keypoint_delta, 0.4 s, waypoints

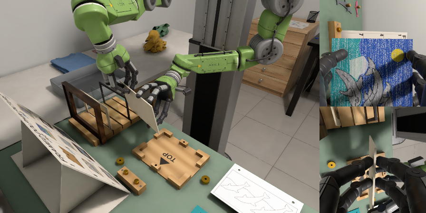R -108 370 634, 24 95 22, 72 -32 62, 1, tips 18 -6 146, 18 11 147, -18 9 147, -18 -8 146. L -31 430 579, -46 24 -85, -19 -97 -17, 87, tips 19 58 149, 18 -45 148, -18 -71 146, -18 69 147. Base. Camera 610, 0 58 82, 100 0 0

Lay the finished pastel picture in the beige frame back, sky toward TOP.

R500500500490504492509496508t500493500i500505500m500506500r500494500 L500500500503514503497485498t500497501i500502500m500523505r500479504
